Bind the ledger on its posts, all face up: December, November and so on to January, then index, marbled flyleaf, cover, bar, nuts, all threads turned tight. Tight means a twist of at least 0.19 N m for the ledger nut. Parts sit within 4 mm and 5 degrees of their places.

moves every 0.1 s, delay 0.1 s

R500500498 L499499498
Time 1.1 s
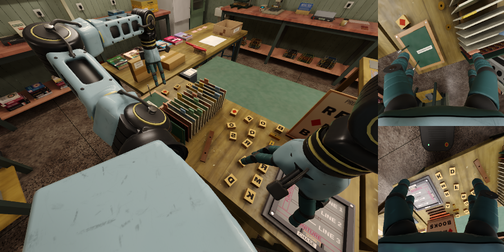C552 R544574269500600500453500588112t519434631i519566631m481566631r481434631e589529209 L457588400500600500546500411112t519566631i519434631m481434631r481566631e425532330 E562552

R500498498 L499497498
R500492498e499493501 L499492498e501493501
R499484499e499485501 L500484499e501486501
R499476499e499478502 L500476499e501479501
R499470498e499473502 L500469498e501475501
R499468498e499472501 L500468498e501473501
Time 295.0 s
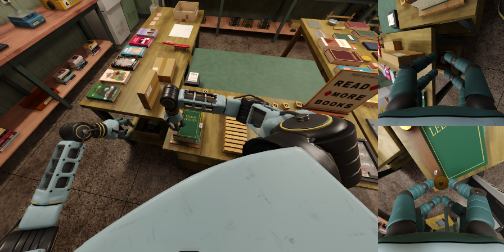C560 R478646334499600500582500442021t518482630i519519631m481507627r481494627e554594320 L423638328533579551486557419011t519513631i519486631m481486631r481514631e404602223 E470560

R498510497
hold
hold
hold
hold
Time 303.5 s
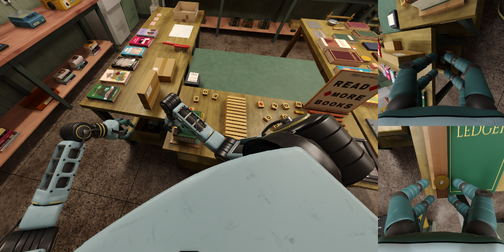C560 R479657337500600501597500475043t518470631i519530631m481523630r481477630e537615288 L423639328533579551486558419011t519513631i519486631m481486631r481514631e404602223 E470560

Rm500504501r500496501
R501499499500499500500
R501499499500498500500
R502498499500492500500
R504497499500482500500r500499500
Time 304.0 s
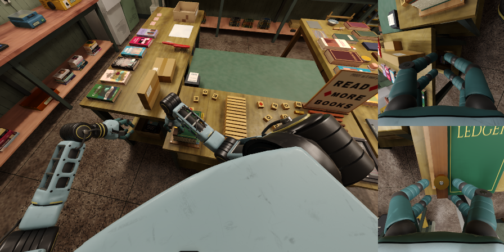C560 R479657337500600501597500476042t518471631i519529631m481528631r481472631e537615288 L423639328533579551486558419011t519513631i519486631m481486631r481514631e404602223 E470560

R506496499500468500500e515497515
R508497500500454500500
R510498502500443500500
R511499504500435500500
R511500505500432500500
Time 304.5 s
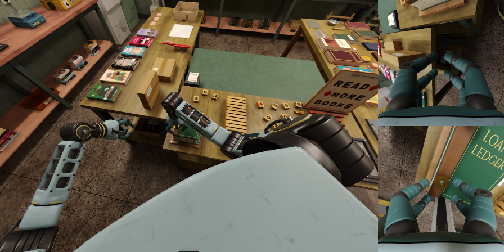C560 R482656337500600501595500532042t518471631i519529631m481528631r481471631e543614293 L423639328533579551486558419011t519513631i519486631m481486631r481514631e404602223 E470560

R510500507500430500500
R508500508499429500500
R506499510499429500500e516482530
R504499511500429500500e512481529
R501499511500430500500e508480527
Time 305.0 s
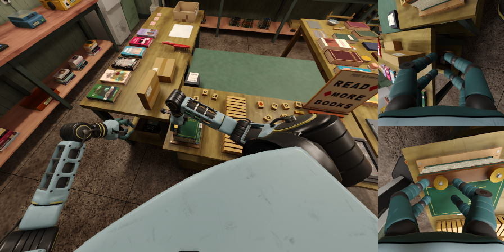C560 R485656340500600500522500598042t518471631i519529631m481528631r481471631e552608304 L423639328533579551486558419011t519513631i519486631m481486631r481514631e403602223 E470560

R499499511500429500500
R496499510500429500500
R494499509500429500500
R492499507500429500500
R491499505500429500500
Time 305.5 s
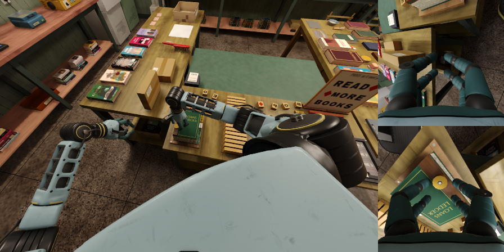C560 R483656345500600501428500569042t518471631i519529631m481528631r481471631e554601314 L423639328533579551486558419011t519513631i519486631m481486631r481514631e403603223 E470560

R491499503500429500500
R490499501500429500500
R489499499500429500500
R489499496500429500500
R490499494500429500500
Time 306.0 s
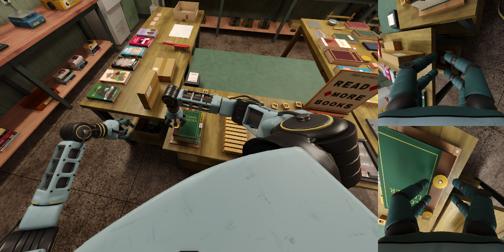C560 R479656346500600500403500474042t518471631i519529631m481528631r481471631e552595320 L423639328533579551486558419011t519513631i519486631m481486631r481514631e403603223 E470560

R491499492500429500500
R493499490500429500500
R495499489500429500500
R498499488500429500500
R500499488500429500500
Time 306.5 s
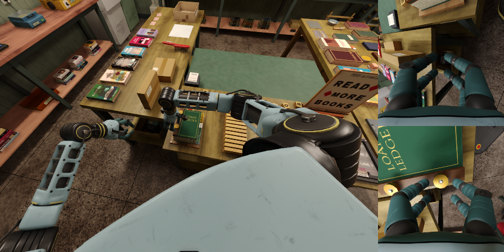C560 R476656343500600500472500404042t518471631i519529631m481528631r481471631e549591323 L423639328533579551486558419011t519513631i519486631m481486631r481514631e404603223 E470560

R503500488500429500500
R505499489500429500500
R507499489500429500500
R507500491500434500500
R508501493500443500500
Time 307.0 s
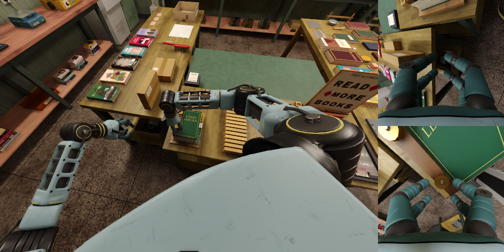C560 R477656338500600500568500427042t518471631i519529631m481528631r481471631e551587326 L423639328533579551486558419011t519513631i519486631m481486631r481514631e404603223 E470560

R506502496500457500500
R505502497500471500500
R503501498500483500500
hold
hold
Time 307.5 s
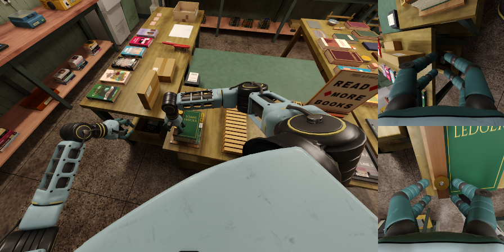C560 R479657337500600500596500470042t518471631i519529631m481528631r481471631e553584327 L423639328533579551486558419011t519513631i519486631m481486631r481514631e403603223 E470560

hold
hold
Rt500512500i500488500m500488500r500511500
hold
Rt500512500i500488500m500488500r500512500
Rt500502499i500496499m500496499r500503499
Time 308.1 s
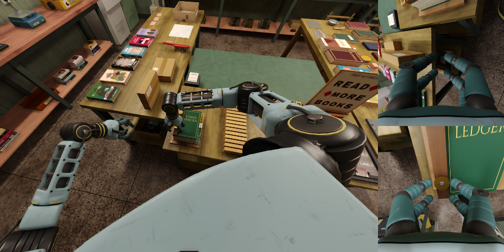C560 R479657337500600500596500471026t518479631i519522631m481521631r481478631e553584327 L423639328533579551486558419011t519513631i519486631m481486631r481514631e403603223 E470560

Rt500506497i500487495m500489495r500510496
Rt500513494i500476489m500480490r500519491
Rt500518492i500471485m500476487r500525488
Rm500483491r500518491
Rt500519492i500469485m500485492r500515492
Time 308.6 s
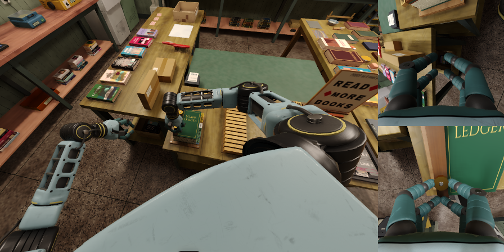C560 R479657337500600500596500471020t518483630i519519631m481505625r481493626e553584327 L423639328533579551486557419011t519513631i519486631m481486631r481514631e403602223 E470560

R500498499500502500500
R499498499500508500500
R497499500500518500500
R495499501501532500500
R494499503501545500500e492505498
R493499505500558500500e492506497
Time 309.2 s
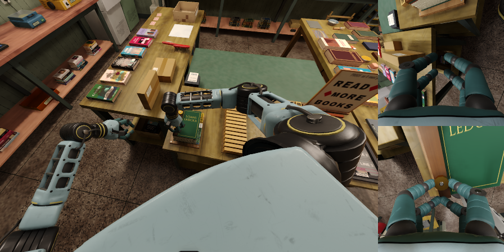C560 R478657337500600500589500455019t518483630i519519631m481504626r481494626e552585327 L423639328533579551486557419011t519513631i519486631m481486631r481514631e403602223 E470560

R493499508500567500500
R494499509500572500500
R496499510501574500500
R499499511501575500500
R501499511501575500500
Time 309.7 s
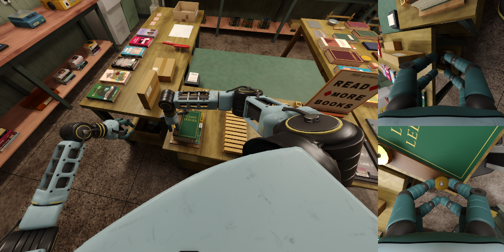C560 R476657341500600500517500401019t518483630i519519631m481504626r481494626e549588325 L423639328533579551486557419011t519513631i519486631m481486631r481514631e403602223 E470560

R504498510501575501500
R506498509501575501500
R508499508500575500500
R509499506500575500500
R510499504500575500500
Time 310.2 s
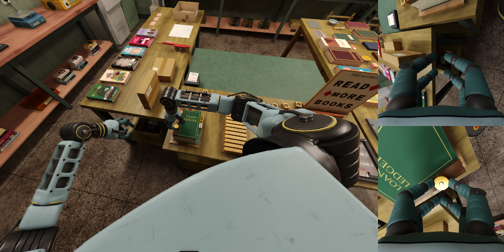C560 R478657345500600500421500439019t519483630i519519631m481504626r481494626e550593322 L423639328533579551486557419011t519513631i519486631m481486631r481514631e403602223 E470560

R511499501500575500500
R511499499500575500500
R511499497500575500500e507512487
R510499494501575500500
R509499492501576500500
